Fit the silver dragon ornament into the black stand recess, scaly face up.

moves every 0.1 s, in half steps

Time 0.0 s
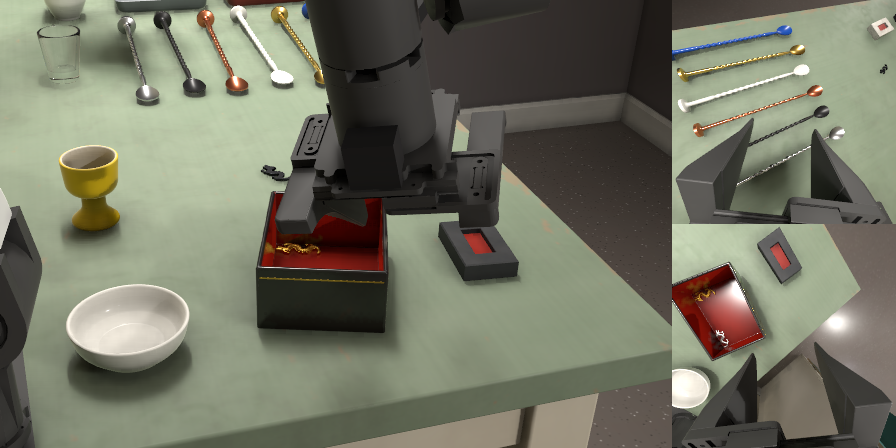C530 R520578387521597515596483476075 L456580536559578479475493403075

R500500500500500500497
R489502507500482502500
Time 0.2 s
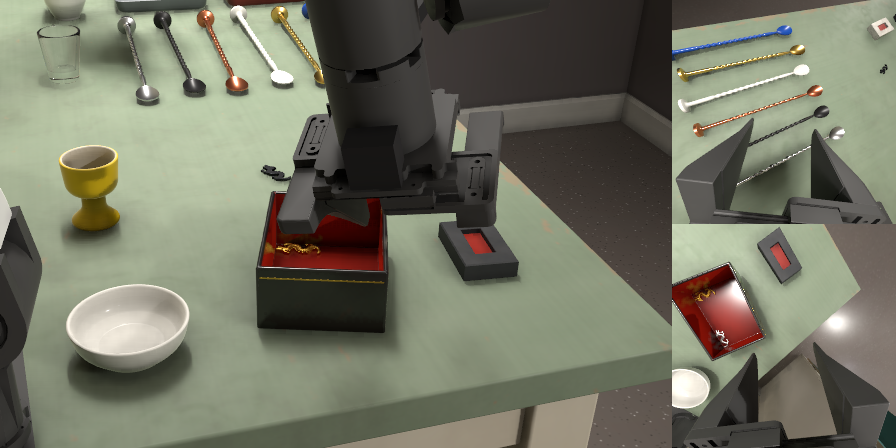C530 R520578387521597515596483476072 L456580536559578479475493403075

R474502519500456504494
R460504530498430504500
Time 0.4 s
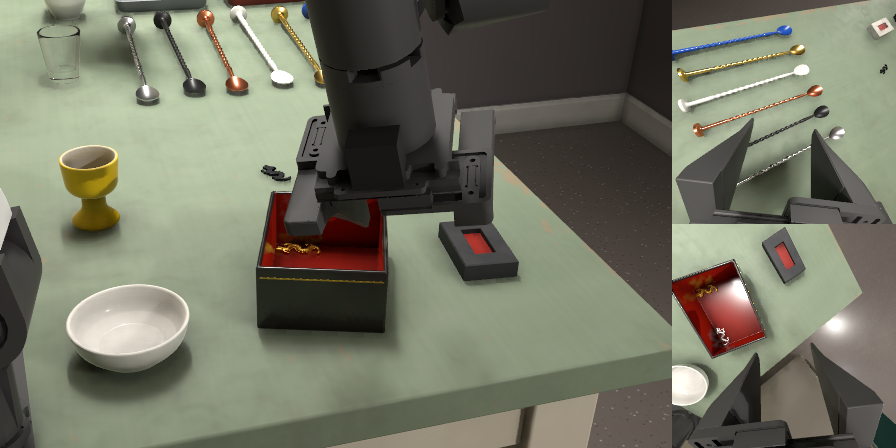C530 R519578387520597516597483483066 L456580536559578479475493403075

R456502537498412504493
R455498541498398500500
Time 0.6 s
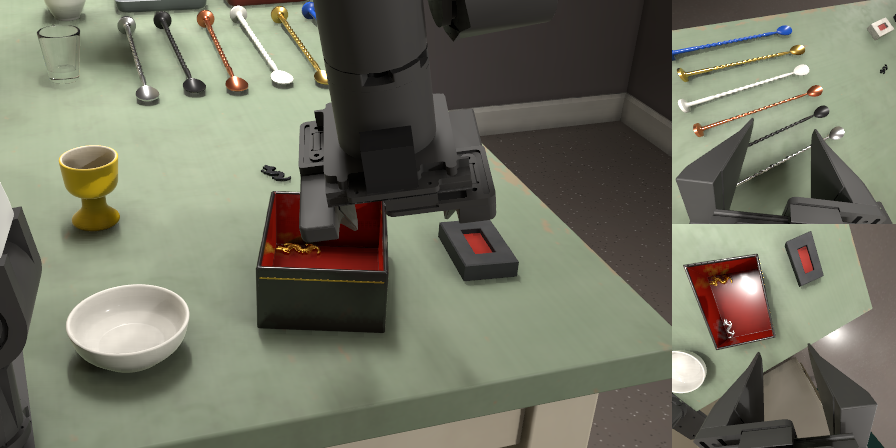C530 R517579389516597517599484497059 L456580536559578479475493403075

R457494542500390498493
R458494538501384494500
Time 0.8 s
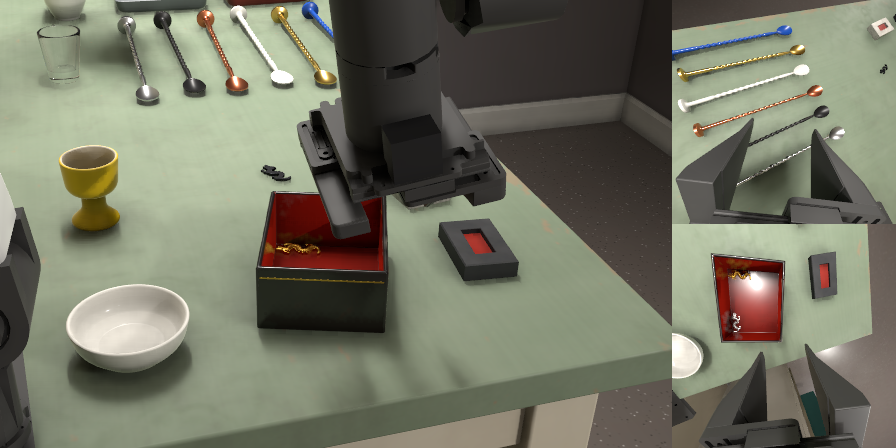C530 R514579392511597520596484525052 L456580536559578479475493403075

R456494535503382494493
R454496533503380492500
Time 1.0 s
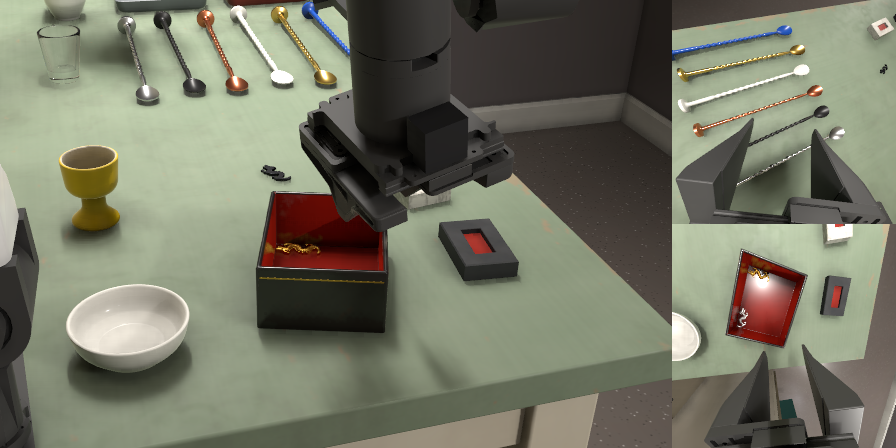C530 R512579395507597522586483548045 L456580536559578479475493403075

R454496531505378492493
R459498528507378491500
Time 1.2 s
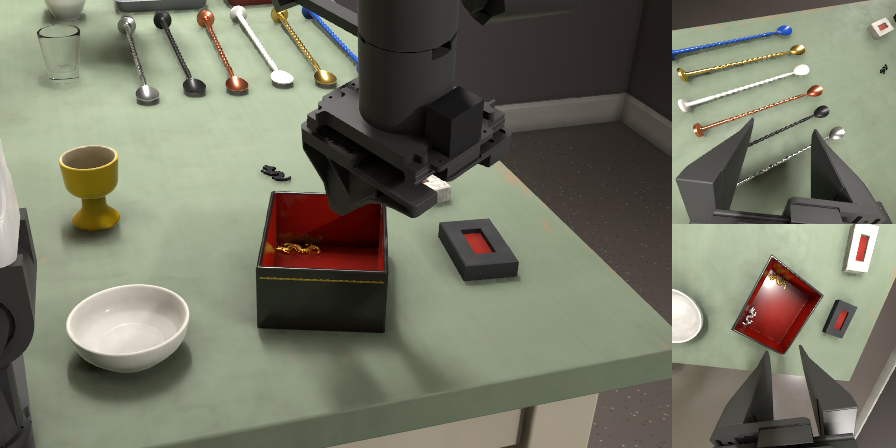C530 R509579397503597524570481569038 L456580536559578479475493403075

R463498524509380491493
R465500522511380491500
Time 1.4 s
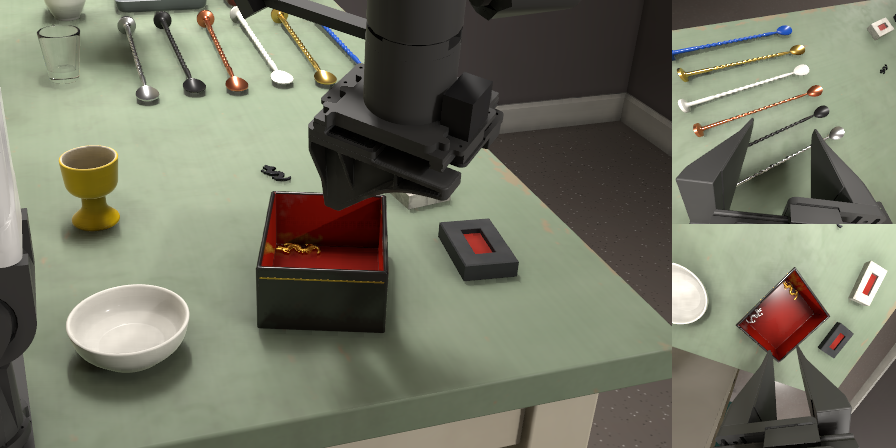C530 R507579398500597525554480582031 L456580536559578479475493403075

R468500521513380489493
R470502521515380490500
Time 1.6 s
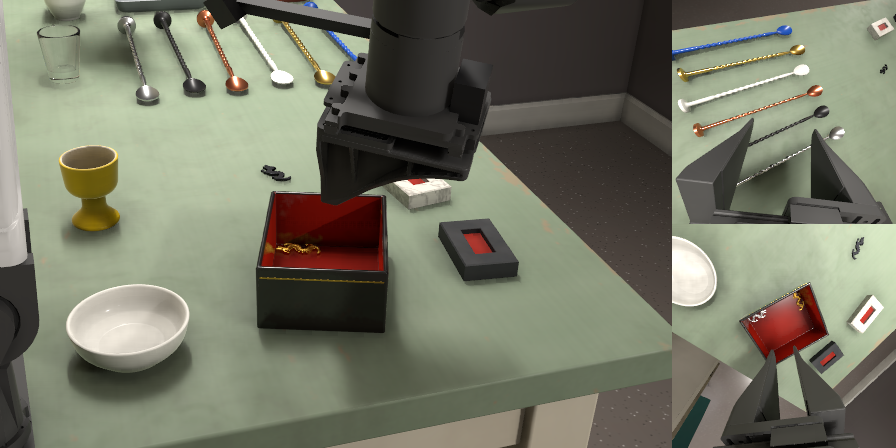C530 R505579400494596526525476594024 L456580536559578479475493403075

R472504521517380490493
R475506521519382490500
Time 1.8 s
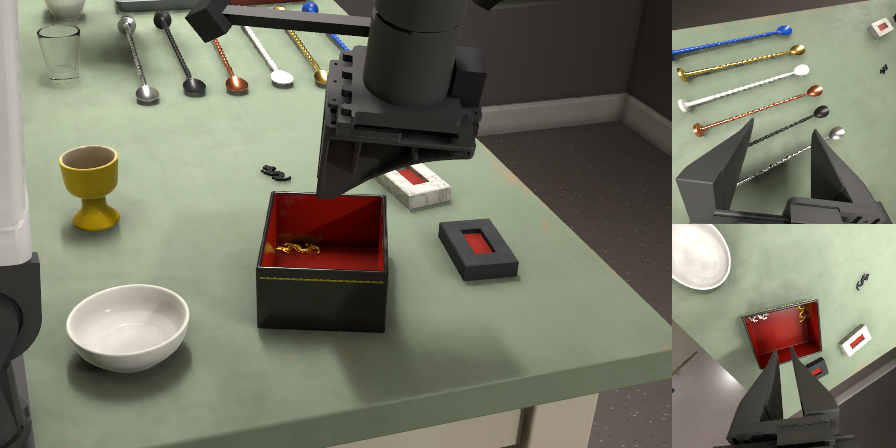C530 R503580402489596526498473596017 L456580536559578479475493403075

R479508522521382490493
R481510522525384489500
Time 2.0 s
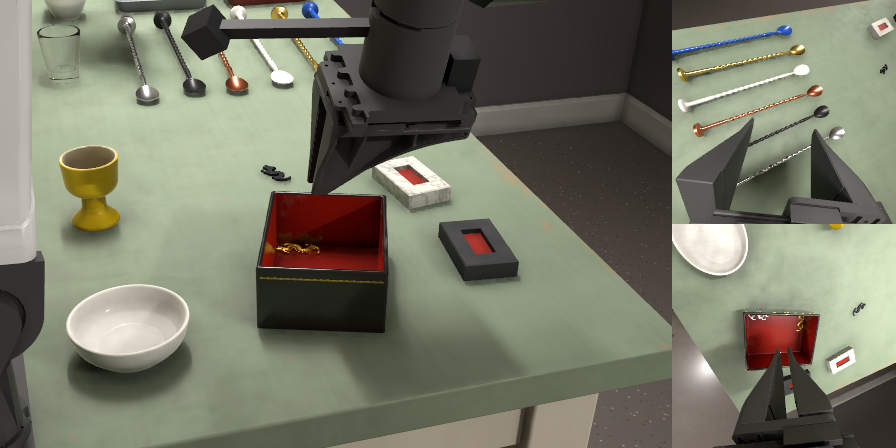C530 R501580403485595526473470592010 L456580536559578479475493403075

R485512523527384489496
R487514525529384489500
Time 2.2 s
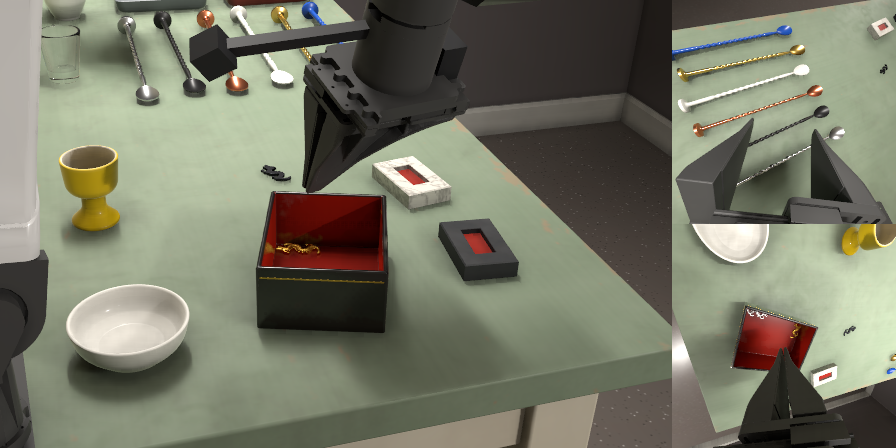C530 R500581405480594527450467580003 L456580536559578479475493403075

R489516529529384489495
R490518533531384489500
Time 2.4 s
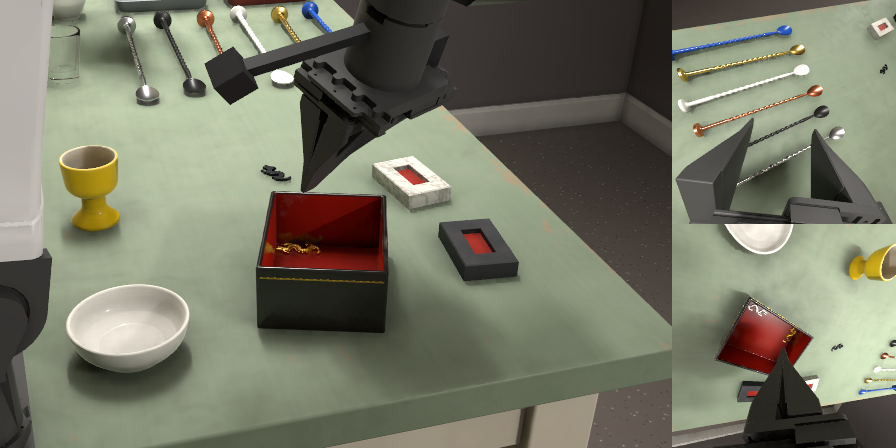C530 R499583407476593526431464562000 L456580536559578479475493403075

R490520537533386490500
R490522537533390492500
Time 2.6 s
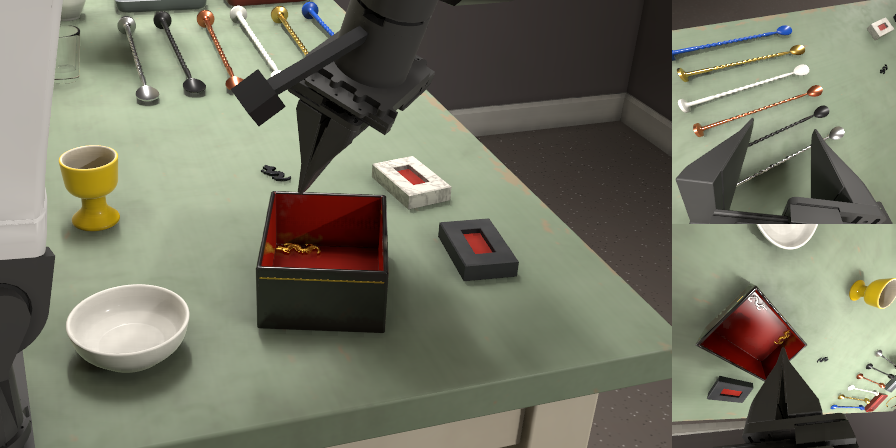C530 R498584409471592525416463540000 L456580536559578479475493403075

R490522535531398493500
R491520531527418495500
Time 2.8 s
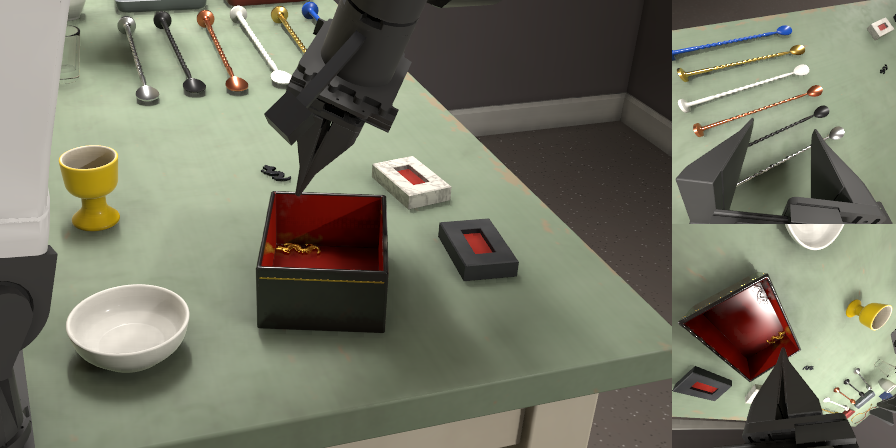C530 R498585411468592524410463523000 L456580536559578479475493403075

R489516525518440498500
R490510517512462501500
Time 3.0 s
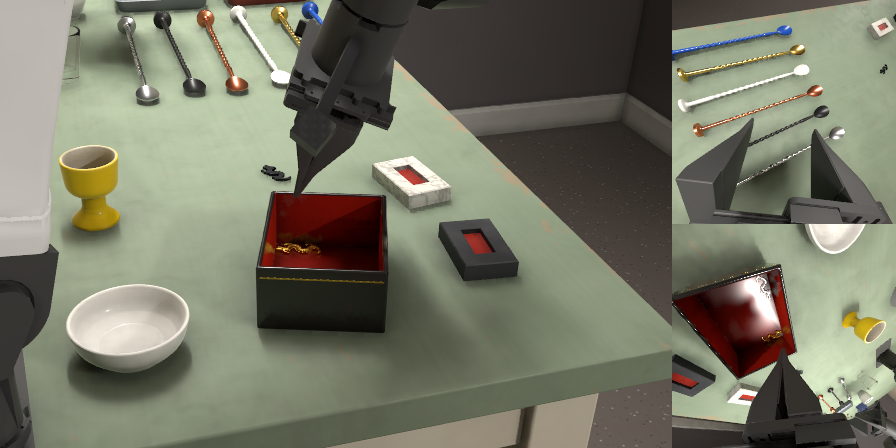C530 R497587413465591523407463503000 L456580536559578479475493403075

hold
hold
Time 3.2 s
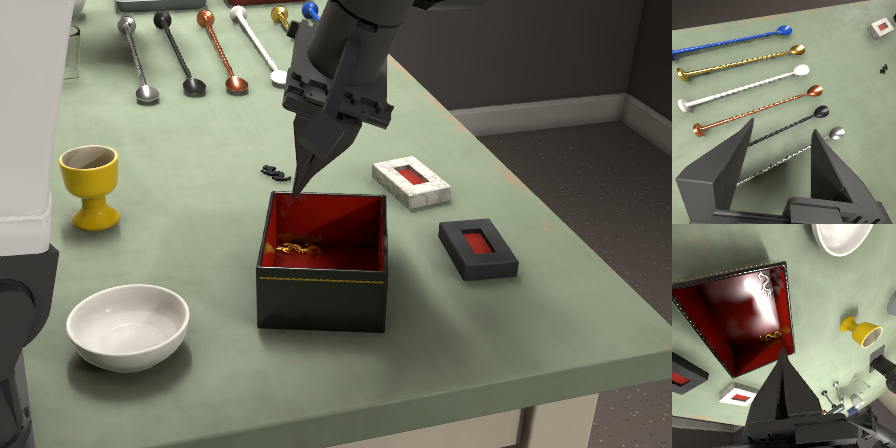C530 R496587413464591523407464499000 L456580536559578479475493403075

hold
R500504504502494502500
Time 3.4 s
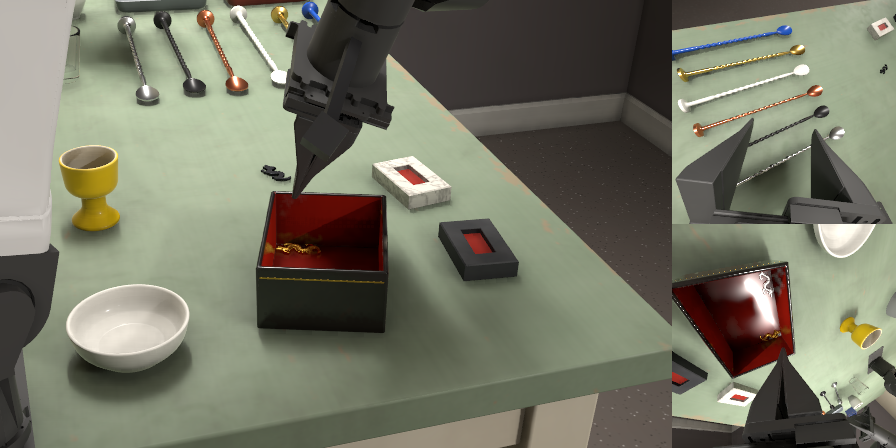C530 R496587413464591522407464497000 L456580536559578479475493403075

R513516493505492492500
R525530479510490483500
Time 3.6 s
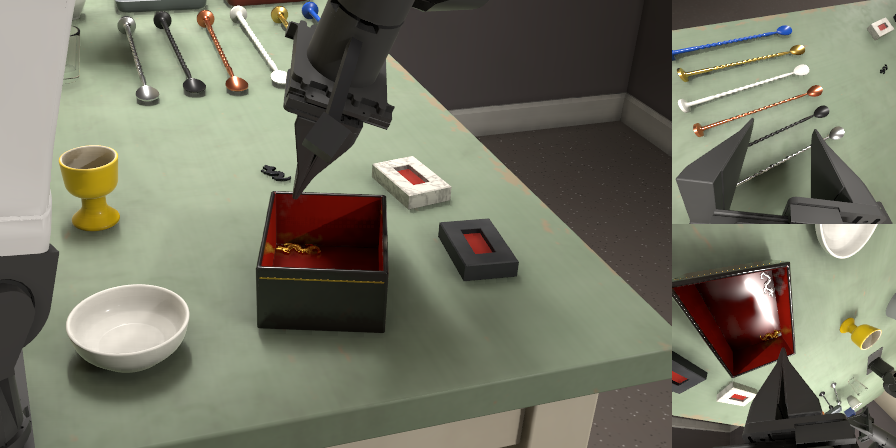C530 R497588413464591523407464496000 L456580536559578479475493403075

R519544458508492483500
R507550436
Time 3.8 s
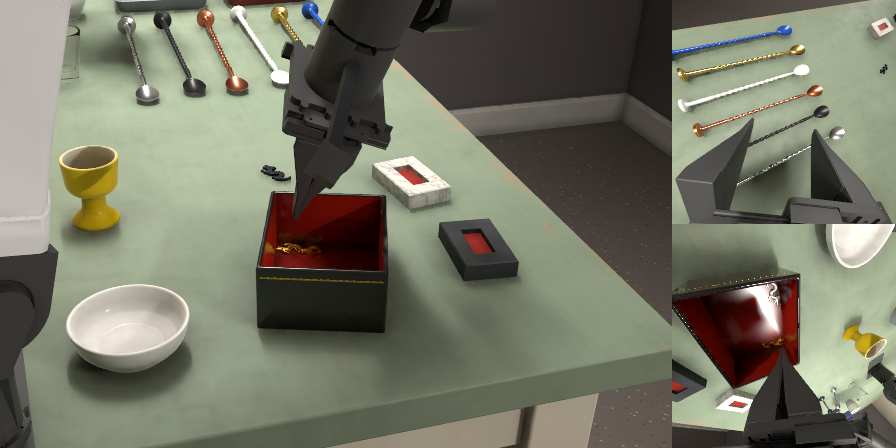C530 R497592409465591523406465494000 L456580536559578479475493403075

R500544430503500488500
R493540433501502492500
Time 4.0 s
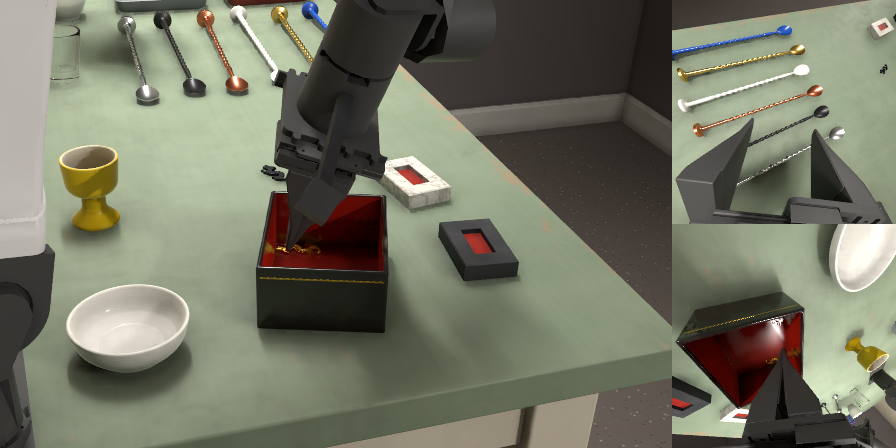C530 R496595404466591523406466495000 L456580536559578479475493403075

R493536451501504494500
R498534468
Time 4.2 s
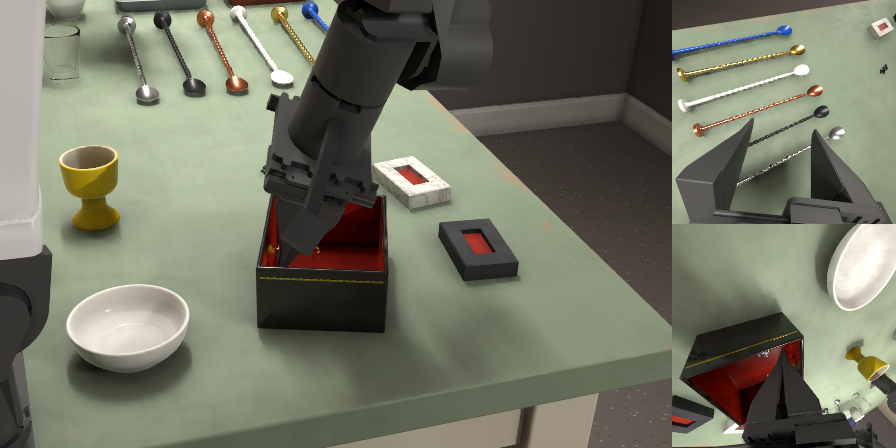C530 R494598400465591523406465497000 L456580536559578479475493403075

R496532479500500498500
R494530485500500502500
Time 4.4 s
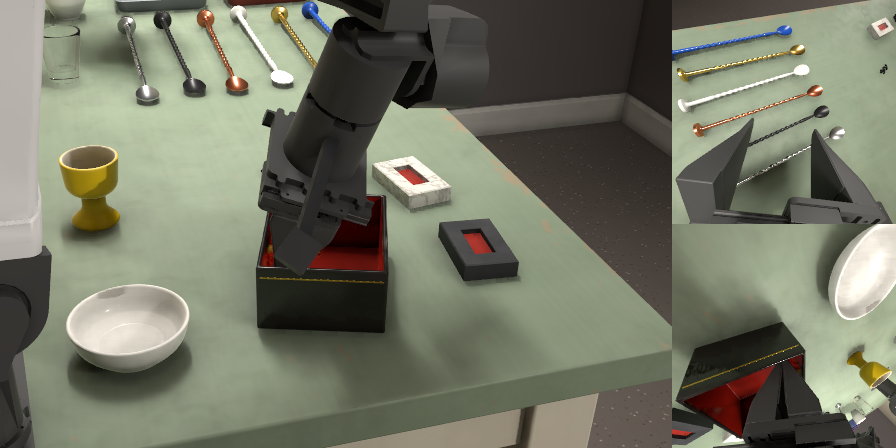C530 R493600398465591523407464498000 L456580536559578479475493403075

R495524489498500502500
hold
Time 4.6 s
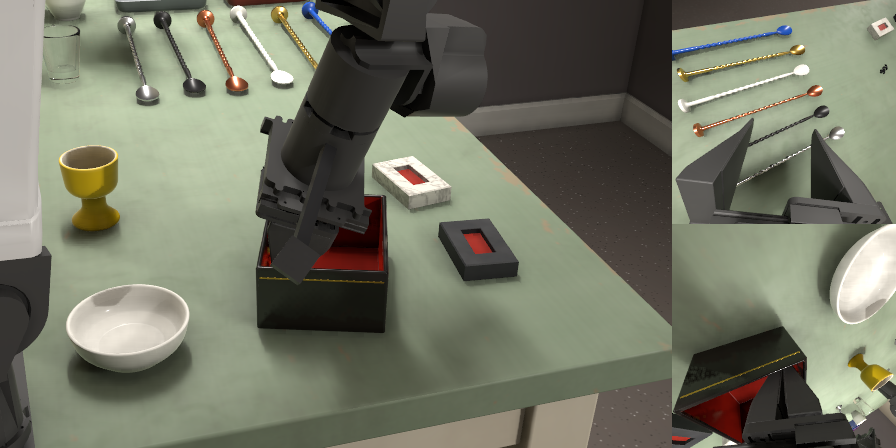C530 R493601398464591523407464498000 L456580536559578479475493403075

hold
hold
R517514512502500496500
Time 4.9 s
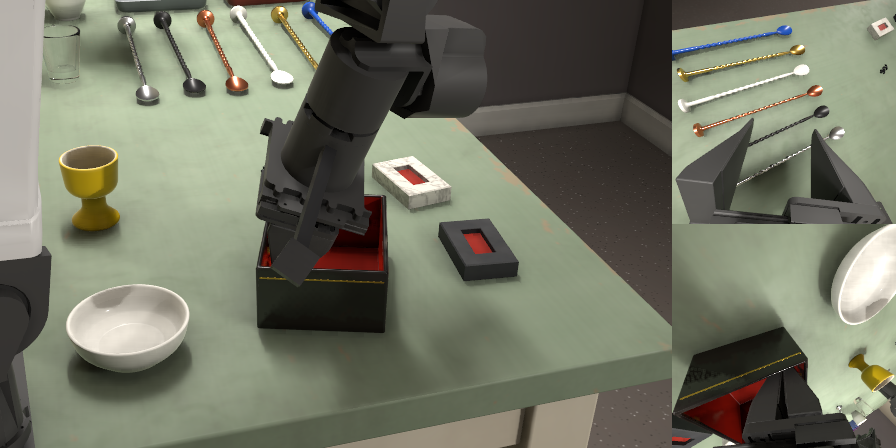C530 R493602398465591523407464498000 L456580536559578479475493403075

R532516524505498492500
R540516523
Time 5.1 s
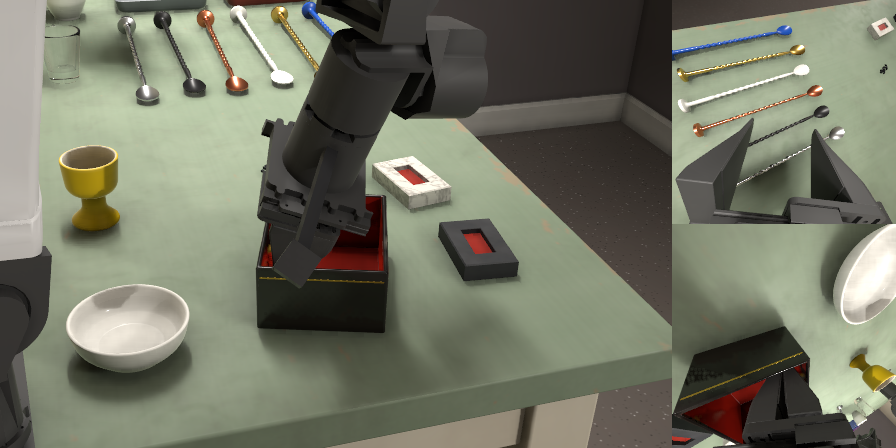C530 R493602398465591523407465497000 L456580536559578479475493403075

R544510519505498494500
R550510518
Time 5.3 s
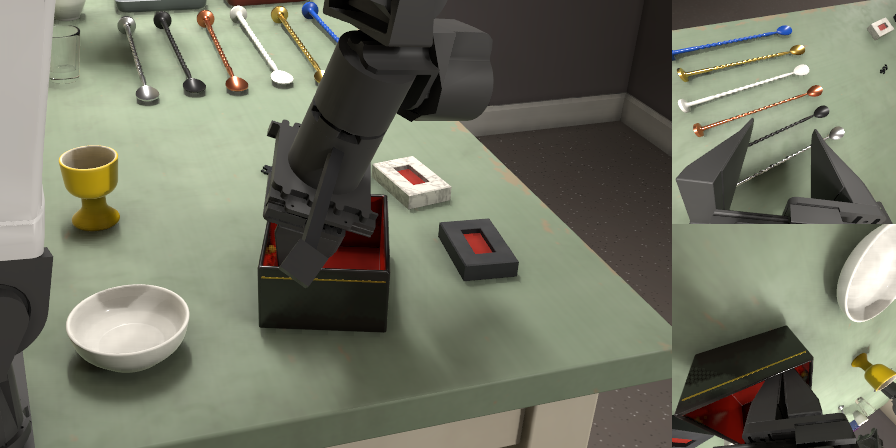C530 R495602399465591523407464498000 L456580536559578479475493403075

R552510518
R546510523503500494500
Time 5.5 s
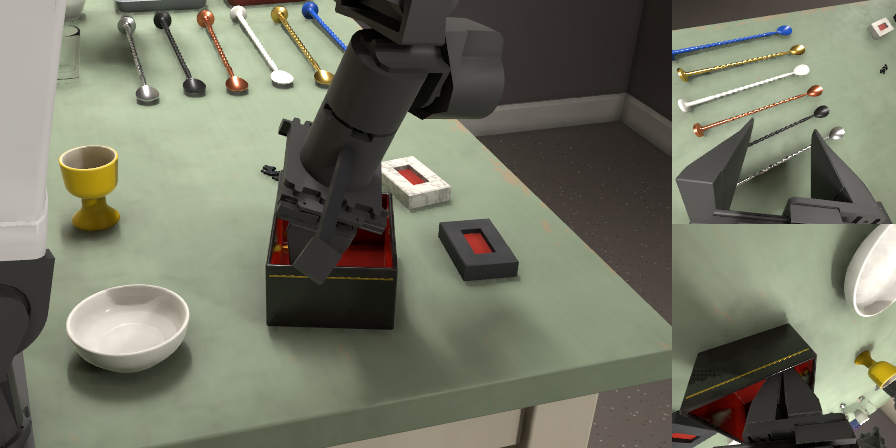C530 R497602400465591523407464498000 L456580536559578479475493403075

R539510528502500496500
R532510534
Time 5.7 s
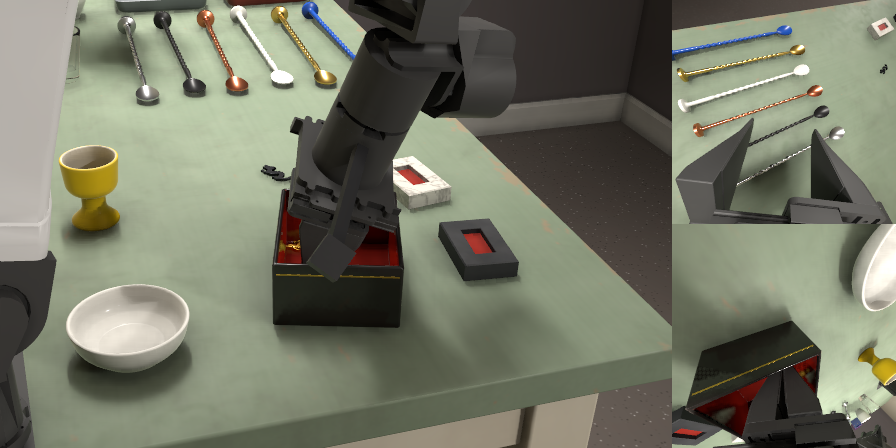C530 R499602401465591523407464498000 L456580536559578479475493403075

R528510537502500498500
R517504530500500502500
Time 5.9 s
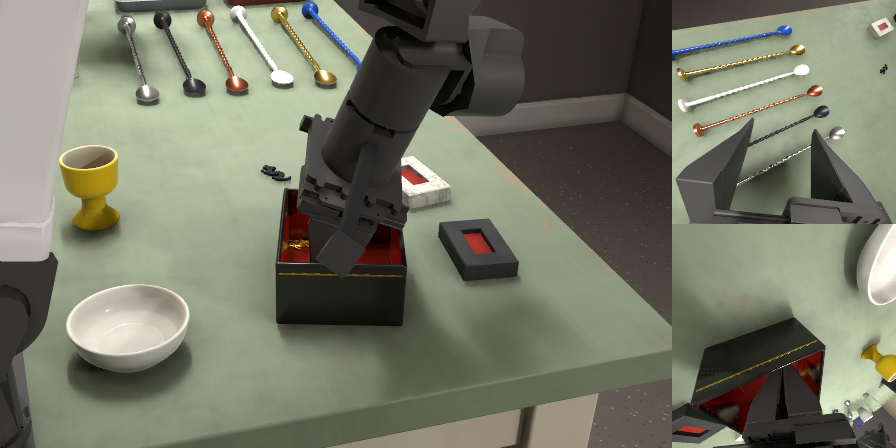C530 R500602402464591523407464498000 L456580536559578479475493403075

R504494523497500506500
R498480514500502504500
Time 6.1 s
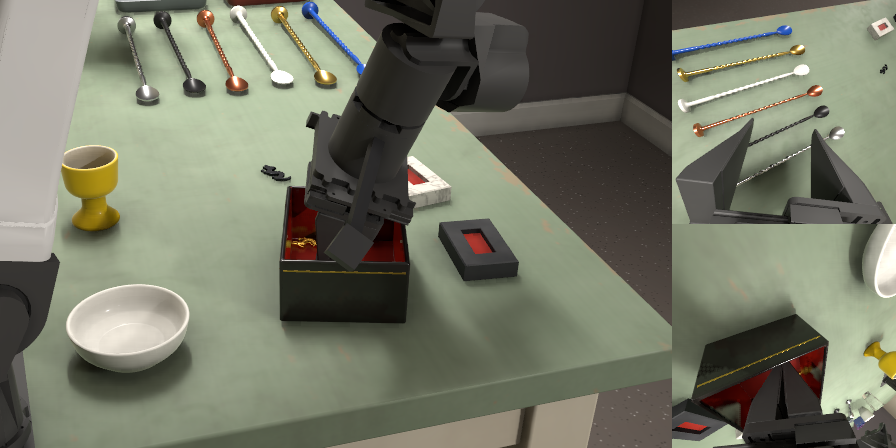C530 R501602404464591522407463498000 L456580536559578479475493403075

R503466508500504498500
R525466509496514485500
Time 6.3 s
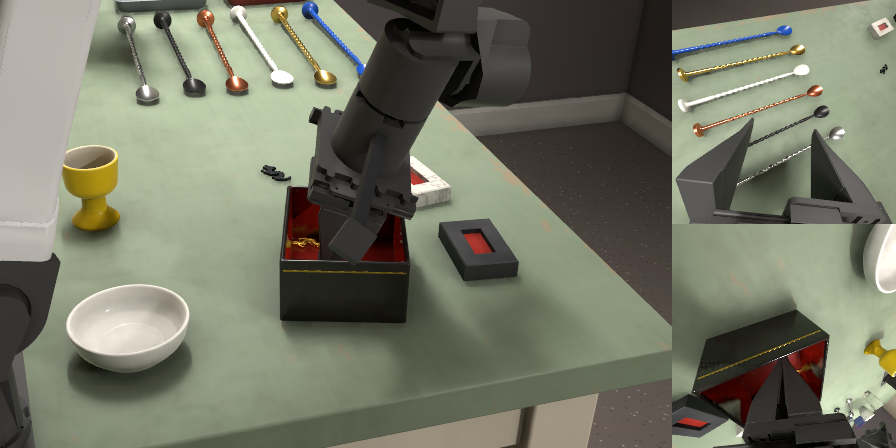C530 R501601404464591522407463498000 L456580536559578479475493403075

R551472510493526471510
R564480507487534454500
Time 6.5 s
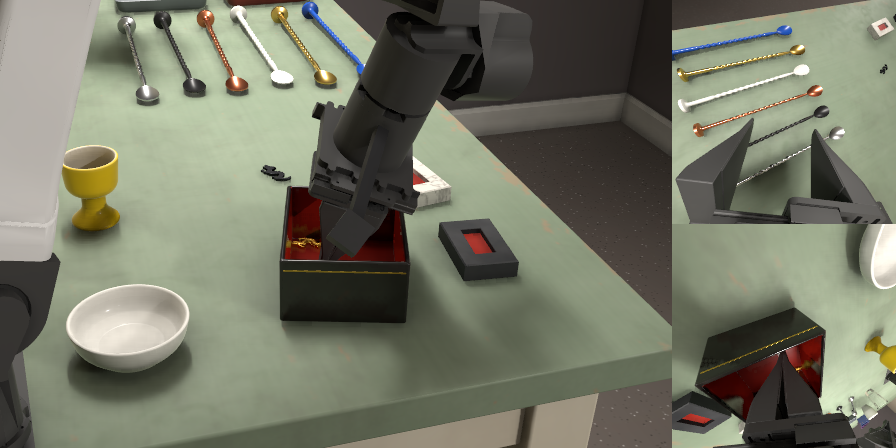C530 R502600405466592522406465502000 L456580536559578479475493403075

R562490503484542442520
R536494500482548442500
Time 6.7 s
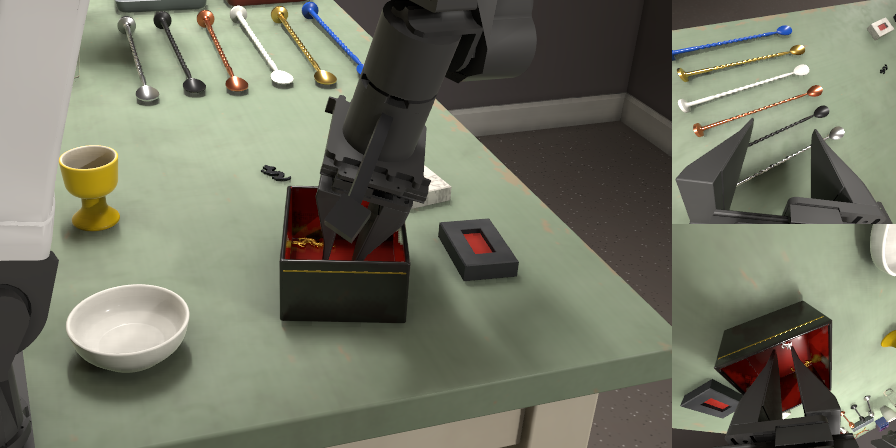C530 R505599405474594521404472508019 L456580536559578479475493403075

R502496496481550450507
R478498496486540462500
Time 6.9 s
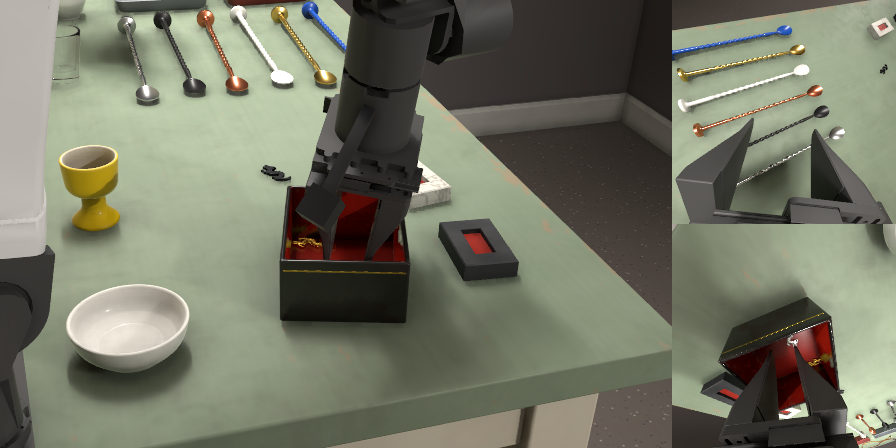C530 R506599405491598519403487520027 L456580536559578479475493403075

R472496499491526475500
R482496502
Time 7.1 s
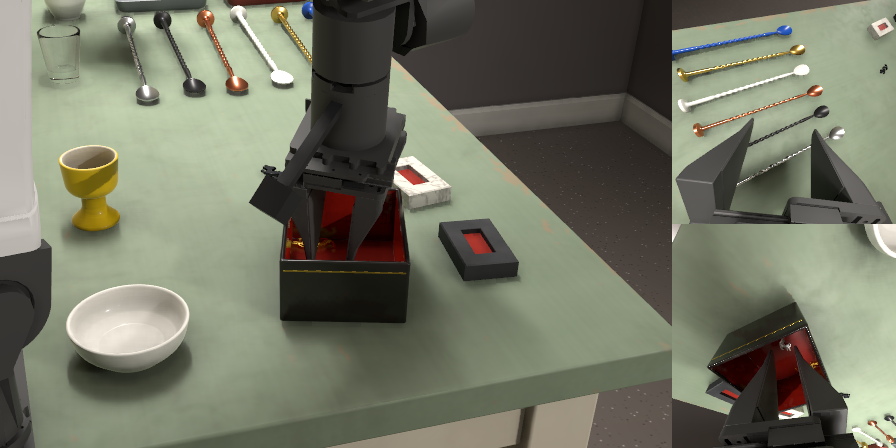C530 R503599404499599516404494527027 L456580536559578479475493403075

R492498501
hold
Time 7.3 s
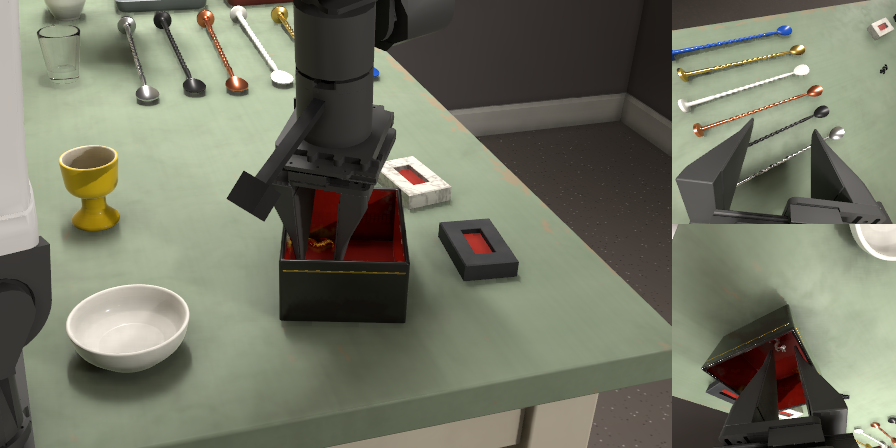C530 R502599405501599515404497529027 L456580536559578479475493403075

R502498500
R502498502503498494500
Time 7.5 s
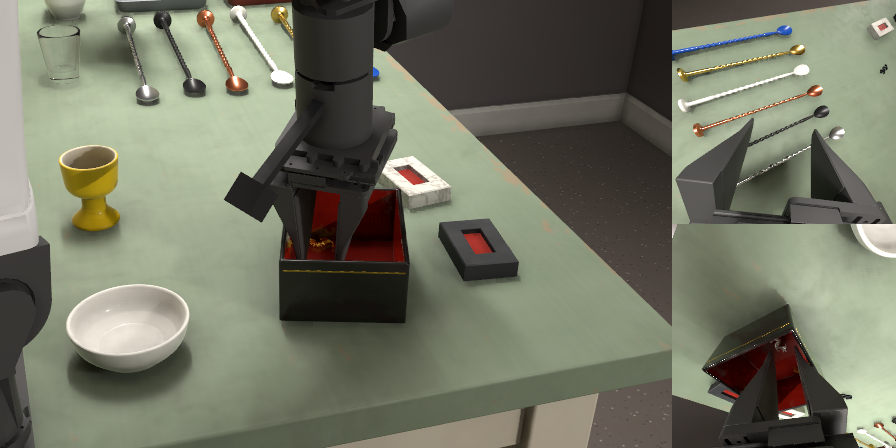C530 R502599404502599514405497530027 L456580536559578479475493403075

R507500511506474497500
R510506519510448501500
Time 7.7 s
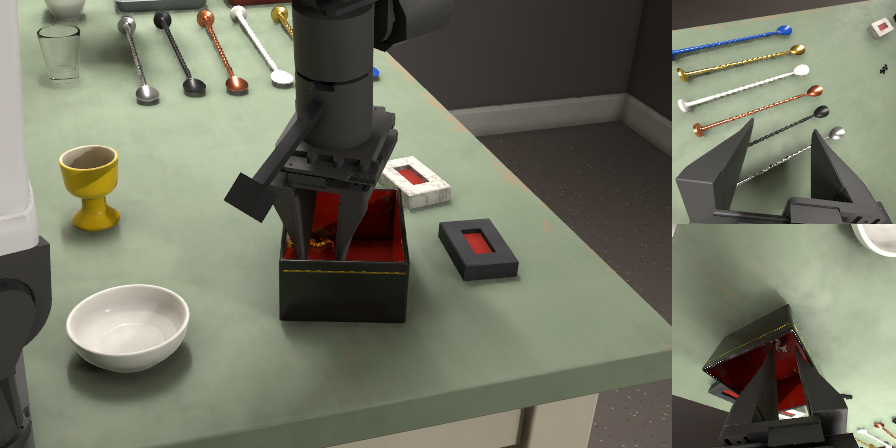C530 R503599405502599515404497529027 L456580536559578479475493403075

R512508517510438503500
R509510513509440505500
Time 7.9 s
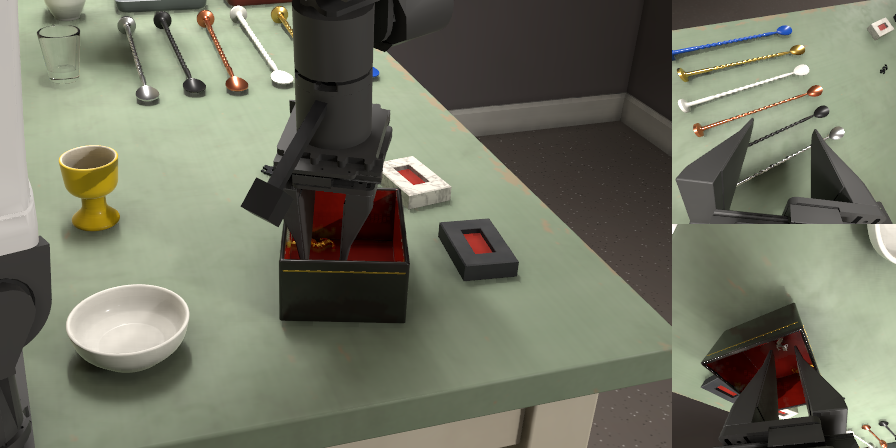C530 R503600405500599516402497518027 L456580536559578479475493403075

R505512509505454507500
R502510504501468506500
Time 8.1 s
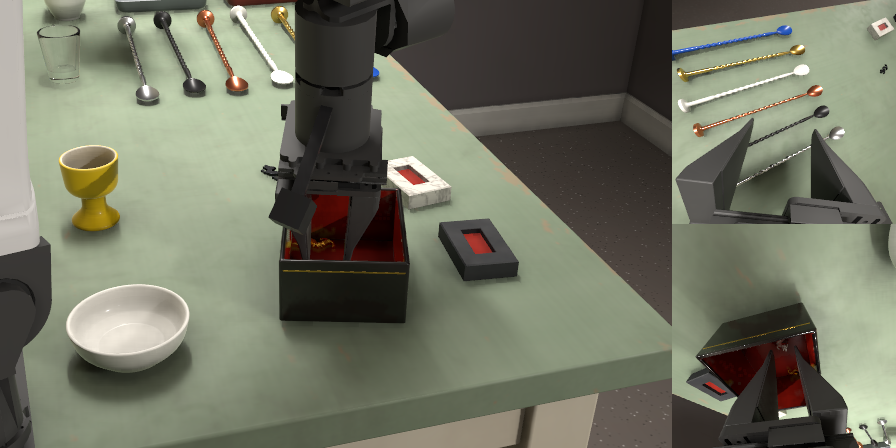C530 R504601405497598517400496506027 L456580536559578479475493403075

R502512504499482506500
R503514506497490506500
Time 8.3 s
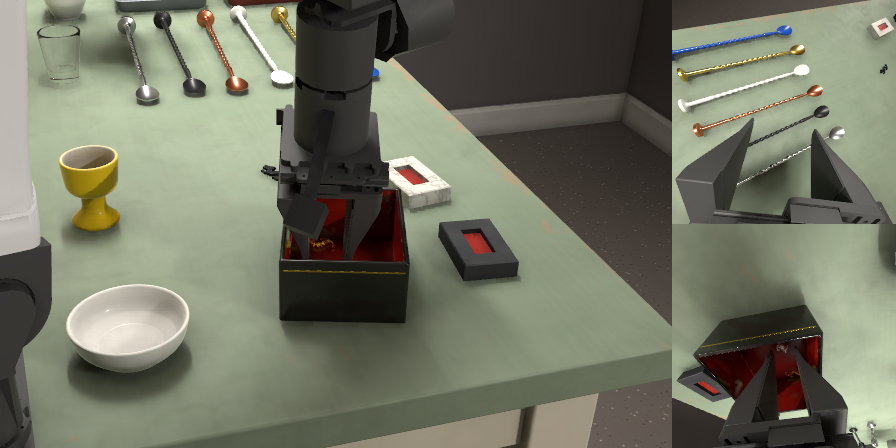C530 R503601405495598517400495501027 L456580536559578479475493403075

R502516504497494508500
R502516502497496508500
